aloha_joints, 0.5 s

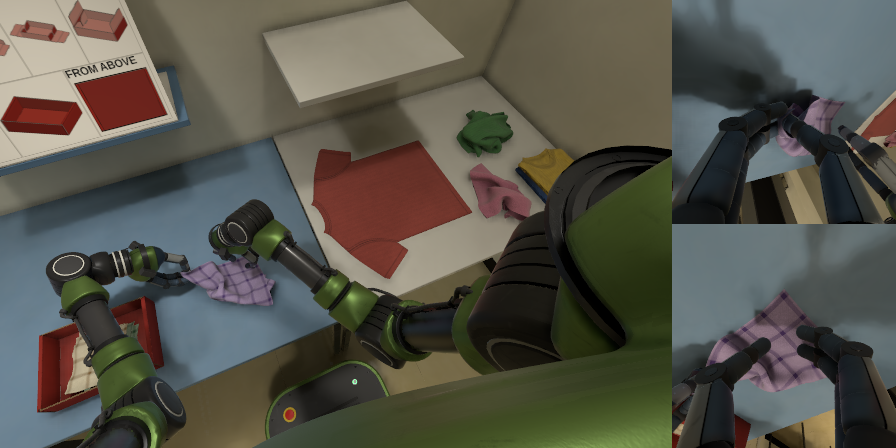R joints -30 10 96 18 -67 152, 512 61 63, 3 2 -100, -56 -83 -4, 28, tips 0 -23 145, 12 22 147, -12 22 146. L joints 18 15 78 66 -100 101, 537 205 52, -8 -46 -88, 30 -86 42, 0, tips 0 2 146, 12 -5 147, -12 -5 147. Torso joints 653. Base. Camera 95 -26 842, 46 -21 -86, -41 -91 0
[0.314, 0.255, 1.365, 1.153, -1.746, 1.768, 0.00, 0.000, 0.002, 0.146, 0.012, -0.005, 0.147, -0.012, -0.005, 0.147, -0.516, 0.168, 1.667, 0.322, -1.166, 2.648, 0.22, 0.000, -0.023, 0.145, 0.012, 0.022, 0.147, -0.012, 0.022, 0.146, 0.653, 0.000, 0.000, 0.000]

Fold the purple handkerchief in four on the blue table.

[0.314, 0.254, 1.366, 1.153, -1.747, 1.768, 0.00, 0.000, -0.023, 0.129, 0.012, 0.018, 0.135, -0.012, 0.016, 0.136, -0.556, 0.338, 1.406, 0.100, -1.271, 2.927, 0.23, 0.000, -0.024, 0.146, 0.012, 0.022, 0.146, -0.012, 0.022, 0.146, 0.653, 0.000, 0.000, 0.000]
